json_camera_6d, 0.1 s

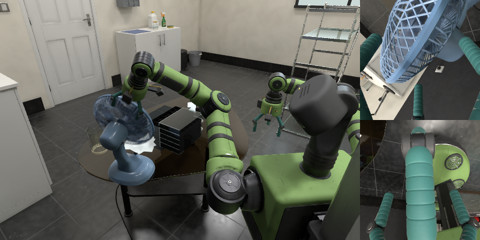R 389 47 1017, 0 88 48, 99 -5 9, 102. L -198 -49 871, -37 52 77, 58 77 -24, 102. Camera 750, 0 -88 -48
{"right": {"position": [0.389, 0.047, 1.017], "rotation": [-0.100, -0.481, 0.871, 0.995, -0.051, 0.086], "gripper": 0.102}, "left": {"position": [-0.198, -0.049, 0.871], "rotation": [0.720, -0.357, 0.595, 0.585, 0.774, -0.244], "gripper": 0.102}}

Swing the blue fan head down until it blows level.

{"right": {"position": [0.389, 0.047, 1.017], "rotation": [-0.100, -0.481, 0.871, 0.995, -0.051, 0.086], "gripper": 0.102}, "left": {"position": [-0.198, -0.050, 0.871], "rotation": [0.720, -0.357, 0.595, 0.585, 0.774, -0.243], "gripper": 0.068}}
